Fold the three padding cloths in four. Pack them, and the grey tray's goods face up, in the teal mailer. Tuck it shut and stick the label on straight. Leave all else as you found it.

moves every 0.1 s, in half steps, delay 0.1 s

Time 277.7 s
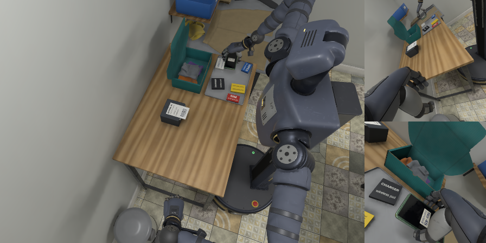C562 R568777500499600500403499524065t515506624i521586625m504586625r487585622l472588610e631660496 L494757281499600500493500400038t515480625i521427625m504427626r487427621l472424609e562694233

R441468492501502502500
R437476491501502502500
R433486489500502500500
R431492490500504500500
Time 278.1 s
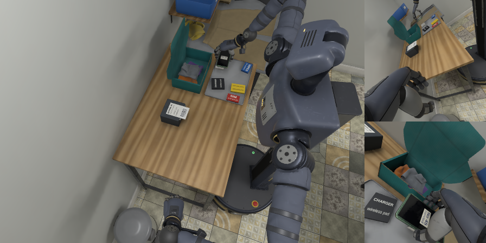C562 R553772498499600500404499526065t515506624i521586625m504586625r487585622l472588610e618655498 L495757281499600500493500400038t515480625i521427625m504427626r487427621l472424609e562694233

R430492489e431496511
R429492487e426496508
R427494486501502502500e424498507
R428494490501504502500e419494500
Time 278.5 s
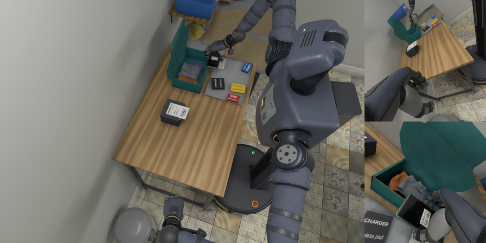C562 R538771496498600501404498528065t515506624i521586625m504586625r487585622l472588610e603655501 L494757281499600500493500400038t515480625i521427625m504427626r487427621l472424609e562694233

R430496491e410488493
R425500492e398486484
R421504491498502501500t500523498e388492477
R421510491e392498471
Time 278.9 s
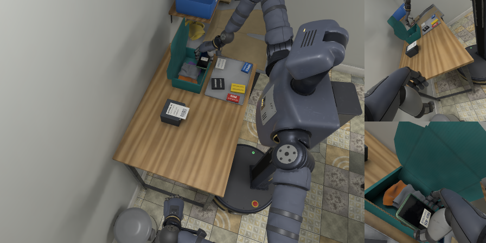C562 R522772495498600500405498530065t515506624i521586625m504586625r487585622l472588610e581652498 L494757281499600500493500400038t515480625i521427625m504427626r487427621l472424609e562694233

R424516491500502500500e400506469
R440524494501502502500e417516473
R458532497e436524481
R477542498500502500500e450534487
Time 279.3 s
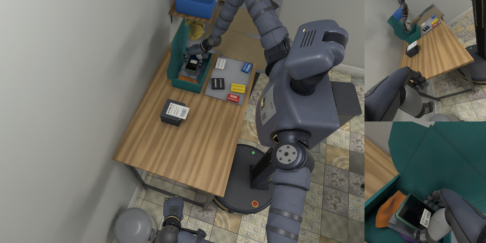C562 R510778493498600501405498531065t514506624i521586625m504586625r487585622l472588610e563656492 L494757281499600500493500400038t515480625i521427625m504427626r487427621l472424609e563694233

R486546499e465542496
R493542501e480542501
R498534501
R500518500
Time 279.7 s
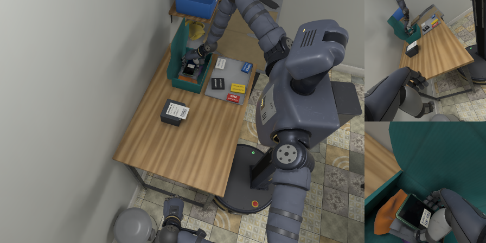C562 R509787493499600500405499532065t514506624i521586625m504586625r487585622l472588610e557664492 L494757281499600500493500400038t515480625i521427625m504427626r487427621l472424609e562694233

hold
hold
hold
hold
R500500500
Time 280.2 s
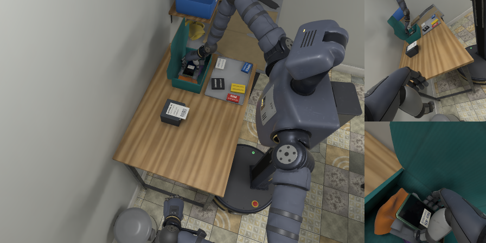C562 R509787493498600501405498532065t514506624i521586625m504586625r487585622l472588610e557664492 L494757281499600500493500400038t515480625i521427625m504427626r487427621l472424609e563694233

R500506500
R500510500
R500510500
R500510500e519520516
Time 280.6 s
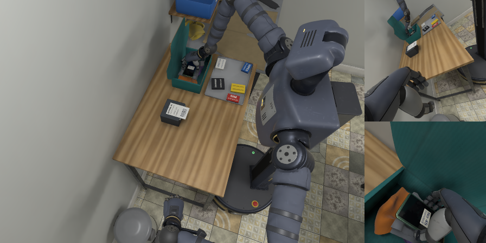C562 R509789493498600501405498532065t514506624i521586625m504586625r487585622l472588610e556666492 L494757281499600500493500400038t515480625i521427625m504427626r487427621l472424609e562694233

R500508500e528520521
hold
hold
hold
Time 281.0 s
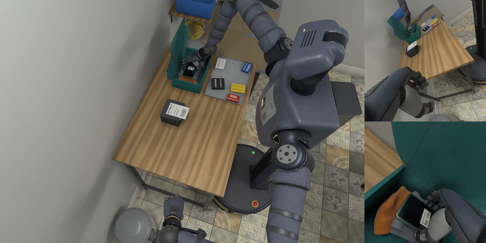C562 R509790494498600501405498532065t514506624i521586625m504586625r487585622l472588610e560669495 L495757281499600500493500400038t515480625i521427625m504427626r487427621l472424609e562694233

hold
hold
hold
hold
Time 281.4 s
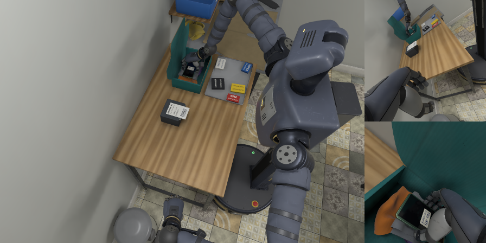C562 R509790493498600501405498532065t514506624i521586625m504586625r487585622l472588610e560669495 L494757281499600500493500400038t515480625i521427625m504427626r487427621l472424609e562694233

hold
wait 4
R501500502
R500502500 L500504500
R502504499 L500506500
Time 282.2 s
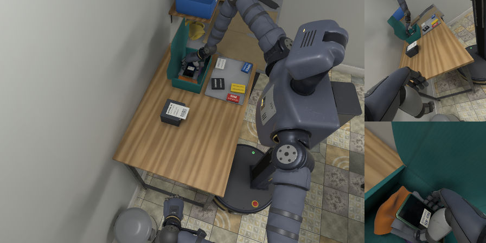C562 R509791493498600500405498532065t514506624i521586625m504586625r487585622l472588610e560669495 L494757281499600500493500400038t515480625i521427625m504427626r487427621l472424609e562694233

R500506500e503508500 L500508500e498508501
R500506500e504510502 L502508499e500512500
R500506500e504510502 L502508499
R502506499e500508500 L502508499
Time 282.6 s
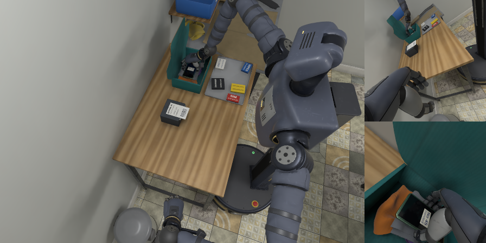C562 R509793493498600501405498532065t514506624i521586625m504586625r487585622l472588610e561671495 L494760281499600500493500400038t515480625i521427625m504427626r487427621l472424609e563696233

R503508500e500510500 L500508500
R500508500e500510500 L500508500
R500508500t502524498e500508500 L500508500
R500506500e495506497 L500508500
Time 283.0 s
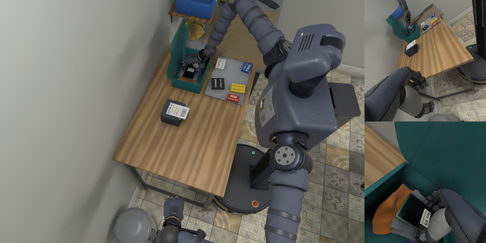C562 R509795493498600500405498532065t515506624i521586625m504586625r487585622l472588610e561673495 L494761281499600500493500400038t515480625i521427625m504427626r487427621l472424609e563698233

R501504502 L500506500
R500504500 L500504500
L502502499
hold
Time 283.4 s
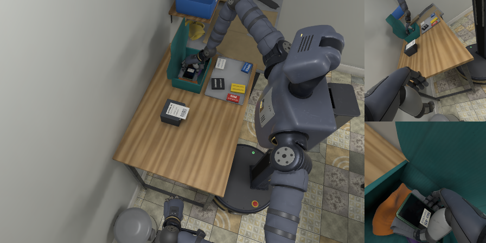C562 R509795493498600500405498532065t515507624i521586625m504586625r487585622l472588610e560674495 L494762281499600500493500400038t515480625i521427625m504427626r487427621l472424609e562699233

hold
hold
L500500500
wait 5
R500502500e504504502 L500502500e498506501
R500504500e504508502 L500504500
R503506500e499508498 L501506502
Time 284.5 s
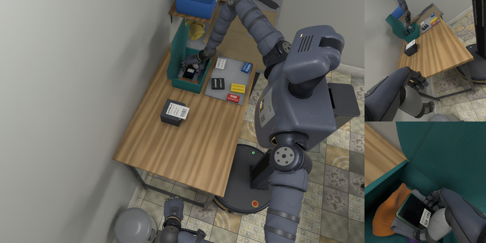C562 R509796494498600501405498532065t515507624i521586625m504586625r487585622l472588610e560675495 L494763281499600500493500400038t515480625i521427625m504427626r487427621l472424609e562700233

R502504499 L500506500
R500506500 L500506500
R500506500e501506502 L502506499e497504500
Re504506502
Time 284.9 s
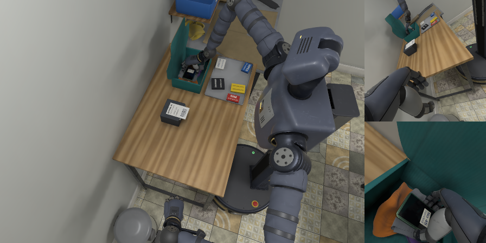C562 R509797493498600501405498532065t515507624i521586625m504586625r487585622l472588610e560676495 L494764281499600500493500400038t515480625i521427625m504427626r487427621l472424609e562701233

L500500500
hold
hold
hold
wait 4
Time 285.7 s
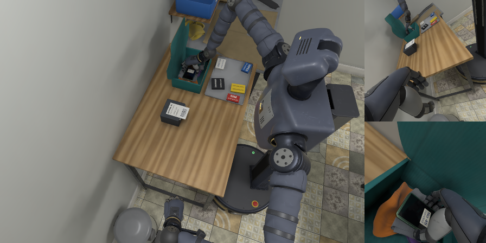C562 R509797493498600501405498532065t515507624i521586625m504587625r487585622l473588610e561676495 L495764281499600500493500400038t515480625i521427625m504427626r487427621l472424609e563701233

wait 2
R500502500t501522499i499489500l500502499
Rt500513500i500495500m500498500r500501500l500503499
Rt500500501i500503500m500504500r500506500l500505498
Rt500494500i500506500m500506500r500508500l500507498
Ri500506500m500505500r500507500
Rt500494499r500503500
Rt500498500i500501500
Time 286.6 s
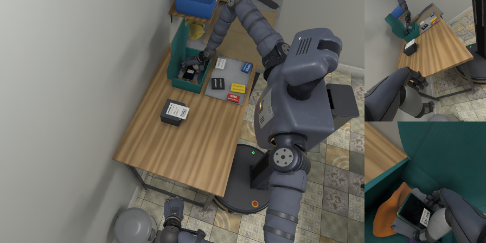C562 R509797493498600501405498532077t515501625i521593625m504593625r487593622l473594607e560676495 L494764281499600500493500400038t515480625i521427625m504427626r487427621l472424609e563701233

hold
hold
hold
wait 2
R500486500
